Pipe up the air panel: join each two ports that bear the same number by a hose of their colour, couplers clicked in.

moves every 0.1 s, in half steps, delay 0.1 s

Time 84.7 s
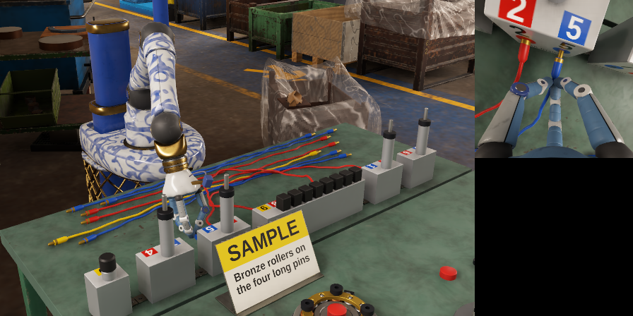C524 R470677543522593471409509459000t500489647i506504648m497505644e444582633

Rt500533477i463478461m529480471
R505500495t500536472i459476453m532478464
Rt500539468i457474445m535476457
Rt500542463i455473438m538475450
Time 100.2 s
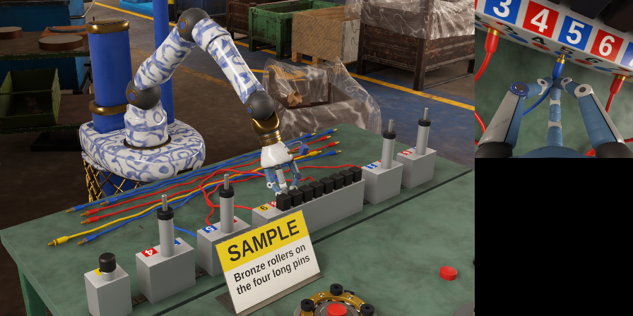C524 R531678588529592475413515454000t500489647i506504647m497505643e468577656

R505498493
R508498487
R511500480
R515502478
R517502477
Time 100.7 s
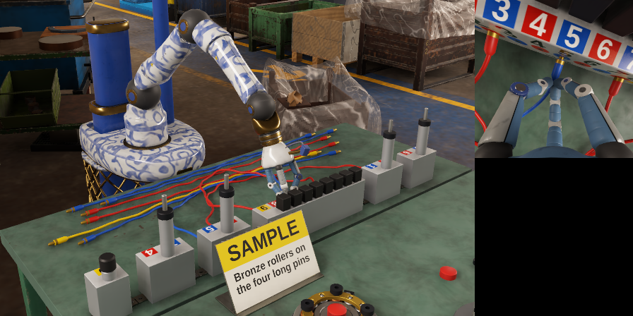C524 R532678587529593475413515454000t500490647i505504647m497505643e469578655

R514502482
R512500482
R512498484
R507500491
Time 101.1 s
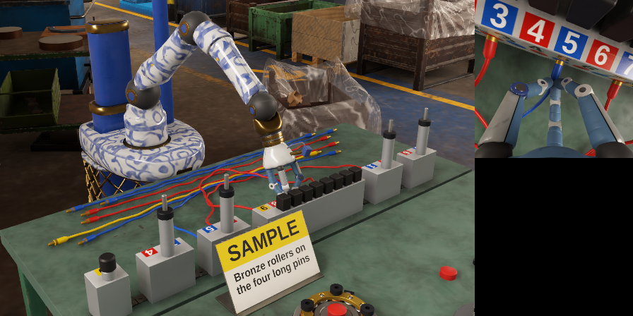C524 R532677586529593476413515454000t500490646i505504647m497505643e469579655

R500502500
R497500505
R497500507
R497500505
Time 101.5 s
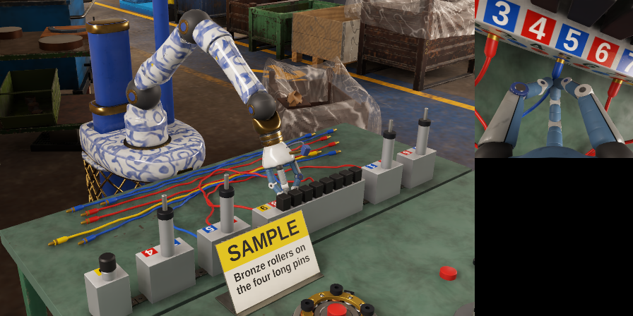C524 R532677587529592475413515454000t500490647i505504647m497505643e469578656

Rt500541463i457474440m537476451
Rt500537470i459475450m534478460
Rt500538469
Rt500539467i458475446m535477456
Rt500533475i463478459m530480468
Rt500514490i484490484m511491489
Rt500495499i506503498m490503502
